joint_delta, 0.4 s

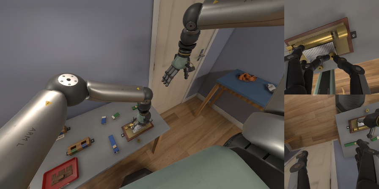R joints -29 136 31 103 -73 36 42, 502 -379 350, 0 0 -100, 0 100 0, 126, tips 0 -75 145, 23 74 147, 0 74 147, -23 74 147. L joints 97 -17 -118 80 -61 11 -94, 432 -147 68, 0 0 -100, -21 -98 0, 7, tips 0 13 142, 23 -78 145, 0 -12 145, -23 -78 145. Torso joints 786. Base. Camera 131 -30 695, 66 -23 -71, -34 -94 0

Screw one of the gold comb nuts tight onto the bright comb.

R501500500500500500500500 L504494488499515508001493t500495498i500500500m500514494r500500500 B500500500
